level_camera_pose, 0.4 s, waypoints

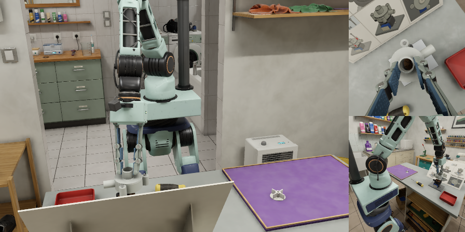R -139 455 859, -3 93 -37, -100 0 9, 31. Base. Camera 636, -1 34 94, 100 2 0
R465614465497593463400500509031 B500500500

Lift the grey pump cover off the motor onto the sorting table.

R488609467501593464400500498018
